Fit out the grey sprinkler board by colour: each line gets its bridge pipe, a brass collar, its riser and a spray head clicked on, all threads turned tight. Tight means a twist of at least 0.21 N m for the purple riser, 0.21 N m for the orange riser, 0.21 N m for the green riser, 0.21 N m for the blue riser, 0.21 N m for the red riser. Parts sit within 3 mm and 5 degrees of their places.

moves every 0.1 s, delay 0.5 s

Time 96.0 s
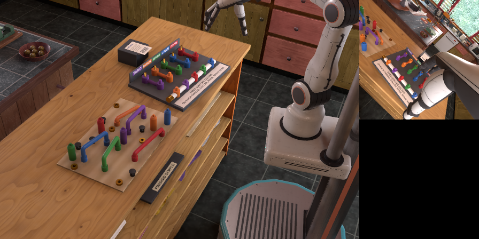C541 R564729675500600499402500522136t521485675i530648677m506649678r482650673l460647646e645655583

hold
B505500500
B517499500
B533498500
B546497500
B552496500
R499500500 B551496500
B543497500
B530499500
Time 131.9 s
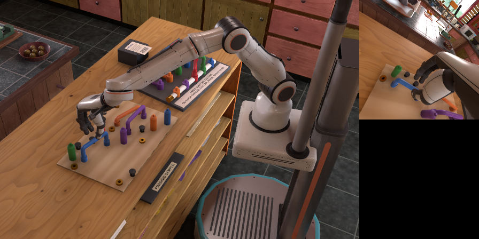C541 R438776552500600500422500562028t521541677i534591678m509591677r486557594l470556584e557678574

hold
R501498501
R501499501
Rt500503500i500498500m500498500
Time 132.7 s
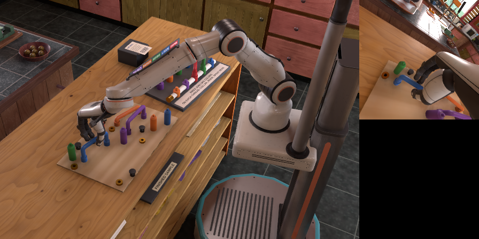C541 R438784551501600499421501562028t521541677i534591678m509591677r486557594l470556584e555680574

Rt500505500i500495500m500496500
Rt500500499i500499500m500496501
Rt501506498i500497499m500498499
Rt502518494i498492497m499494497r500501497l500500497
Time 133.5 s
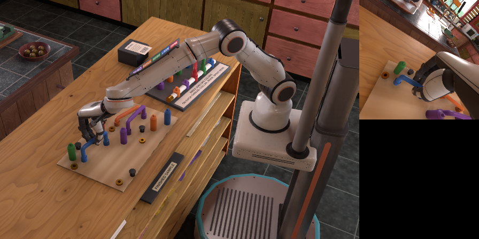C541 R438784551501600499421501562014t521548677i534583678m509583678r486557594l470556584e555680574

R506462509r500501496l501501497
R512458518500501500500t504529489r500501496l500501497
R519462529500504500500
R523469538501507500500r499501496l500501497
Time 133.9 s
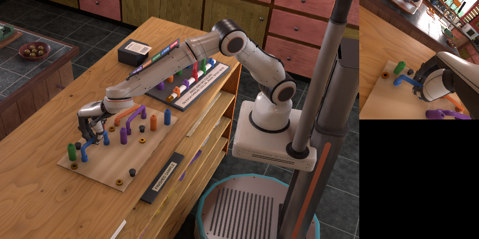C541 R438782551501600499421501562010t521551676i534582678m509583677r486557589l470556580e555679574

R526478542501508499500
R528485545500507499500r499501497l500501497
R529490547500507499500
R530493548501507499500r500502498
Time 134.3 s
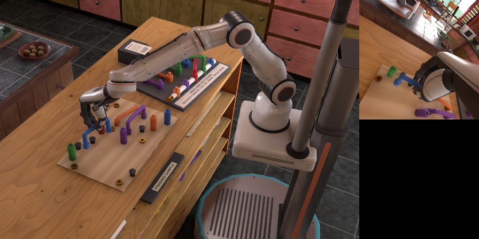C541 R442766559500600499423500564010t521551676i533582678m509583677r486558584l470558576e564672579

R529494546501506499500
R529495546501507500500
R530494548501507500500
R530495547501507499500
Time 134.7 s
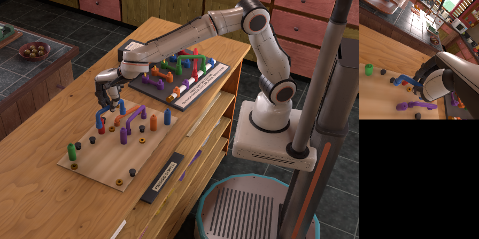C541 R455759577500600499430501572010t521551676i533582678m509583677r486559581l469559573e576663587

R530495548501507499500
R529495547501507499500
R529494547502507499500
R529494546502507499500
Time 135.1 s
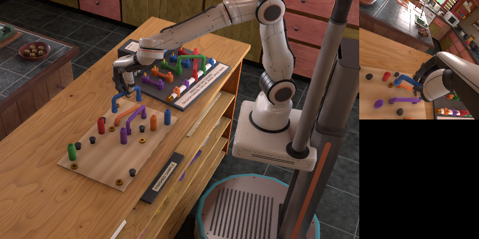C541 R468757597499600499438500578010t521551676i533582678m509583677r486560580l469559572e589658593

R529495547501507500500
R529495547501507500500
R529495547501507499500
R528495546501507499500
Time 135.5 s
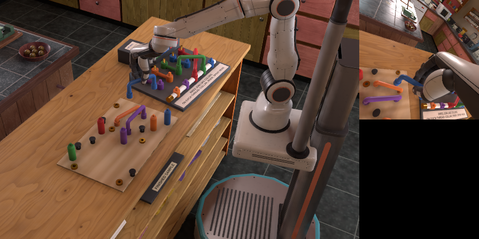C541 R481754617499600500446500584010t521552676i533582678m509583677r486560580l469559572e601656597

R528495547502507499500
R529495547502507499500
R529494546501507500500
R529494547501507500500
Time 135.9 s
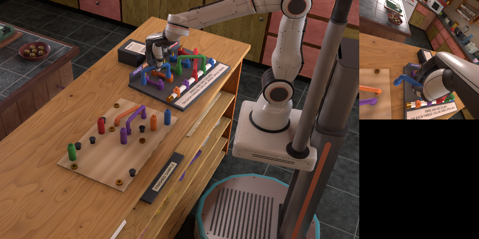C541 R494752637499600500455500589010t521551676i533582678m509583677r486560580l469559572e611655598

R529495547502507499500
R528495547502507499500
R529495547502507500500
R529495547502508500500
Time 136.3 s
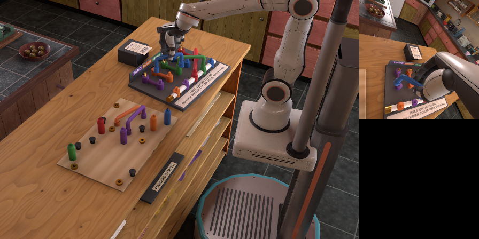C541 R505751654499600500463500593010t521552676i533582678m509583677r486560580l469559572e616655596

R528497547502508500500
R527502547501507499500
R527512544501507499500
R524521540502508500500
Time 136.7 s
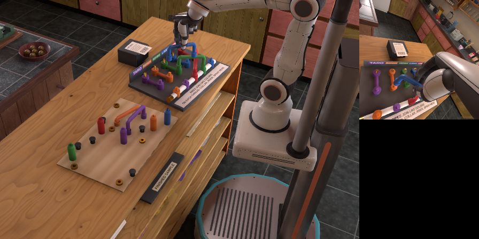C541 R520748676499600500474499596010t521552676i533582678m509583677r486560580l469559572e619656593

R518531530
R512538520
R506534510
R502525504
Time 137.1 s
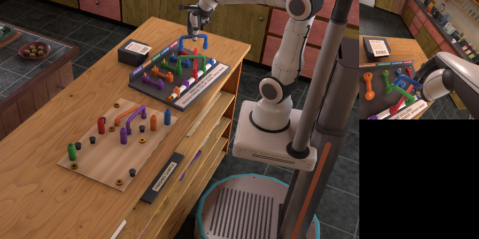C541 R533750696499600500484500599010t521552676i533582678m509583677r486560580l469559572e615655595

R500513500
hold
hold
hold
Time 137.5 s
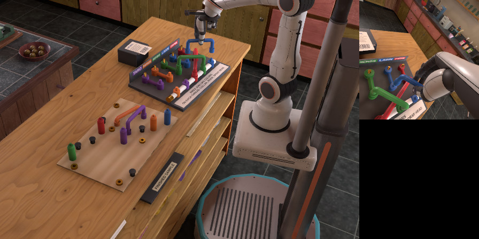C541 R539764705499600501489499599010t521552676i533582678m509583677r486560580l469559572e609655601

R500500500
hold
R500500500
R500500499
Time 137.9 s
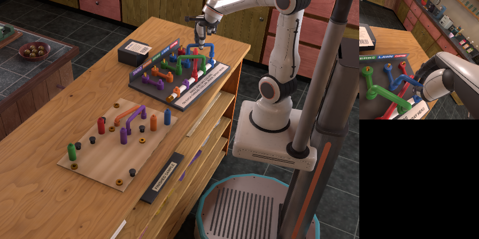C541 R539768705499600502489498599010t521551676i533582678m509583677r486560580l469559572e608655602

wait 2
R500500500
hold
R500500499500501500500
R501502498500503501500
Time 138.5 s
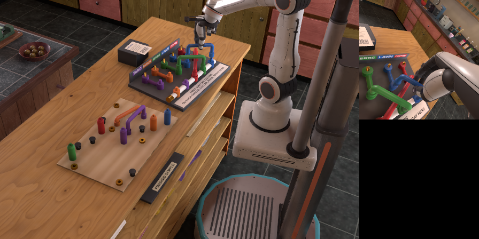C541 R539768705499600502489498599010t521551676i533582678m509583677r486560580l469559572e607655602

R501504498500503501500
R501504499
R500504499
R500504499
R500505500i497485494m499486493r500501499
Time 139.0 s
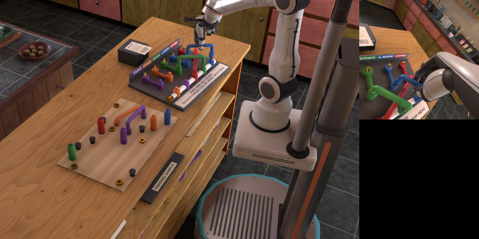C541 R539769705499600502491498600010t521551676i533582678m509583677r486560580l469559572e607655603

R500505500
R500506499
R500506499
R500507499
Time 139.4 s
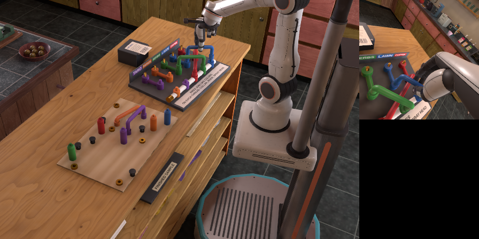C541 R539771705498600502492498600010t521551676i533582678m509583677r486560580l469559572e607655603

R500507500
R500507500
R500506499
R500506499
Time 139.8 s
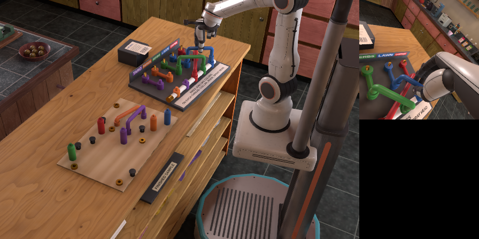C541 R539772705498600502492498600010t520551676i533582678m509583677r486561579l469559572e606656604

R500507499
R500500500
hold
R500500500
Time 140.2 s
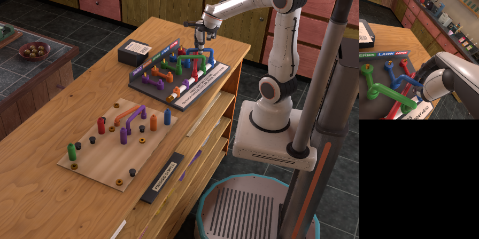C541 R539775705498600502492498600010t520551676i533582677m509583677r486561579l469559572e605656605

hold
hold
hold
Rt504523492i498488496m499489495
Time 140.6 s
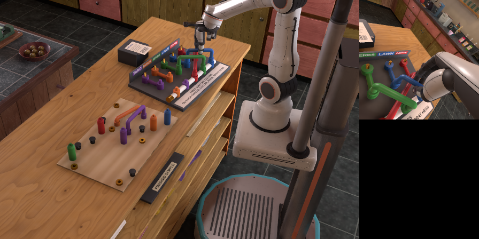C541 R539774705498600502492498600010t520551676i533582677m509583677r486561579l469559572e605656605

R500500499t501509498i499495499m500496499
Rt500499500i500501500m500501500
Rt500499500
Rt500499499i500502499m500502499
Rt500498500i500502500m500502500
Rt500494500i500505500m500505500r500499501l500499501
Rt501493500i500506500m500506500r500498506l500499504
Rt501495500m500504500r500498505l500498504
Rm500501501r500498509l501498508
R500498500i501501501m500500501r500500506l501499505
R500489499r499500505l501500504
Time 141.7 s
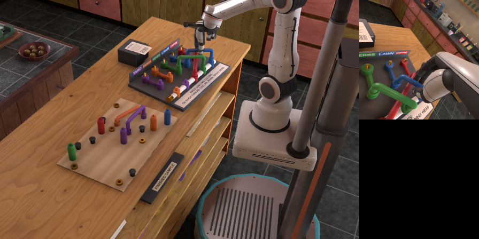C541 R539775705498600502492498600016t520548676i533585677m509586677r486561579l469559572e605656605

R498477496r500500503l500500502
R490470486499498499500r500500503l500500502
R481470473498494498500r500500502l500500502
R473480463497492498500r500499502l501500502
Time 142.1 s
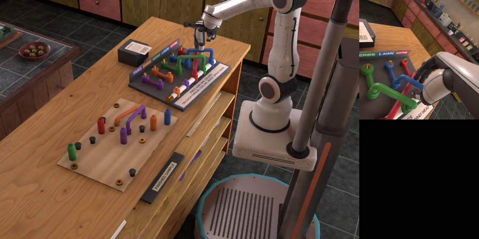C541 R539775705498600502492498600028t521542676i533591677m509591678r486558588l469556579e605656605

R469491457496491498500
R466500455495491498500l501499501
R466505454496492499500
R467509454496492499500
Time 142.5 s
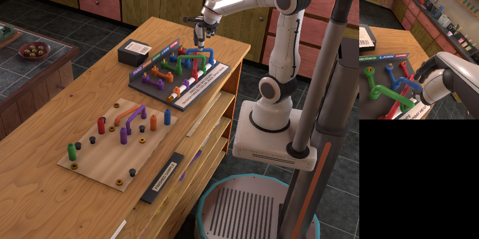C541 R536765701499600502490498599028t521542676i534591678m509591678r486558592l469556583e610655599

R468509455495491498500
R468509455495491498500
R467510455495491499500
R467510455495491499500
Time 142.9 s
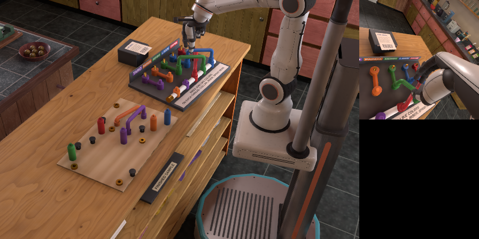C541 R522761683502600497477503597028t521542676i534591678m509591678r486557594l470556584e610655598

R468510455495491499500
R468509455495491499500
R468509455495491499500
R467510454495491499500
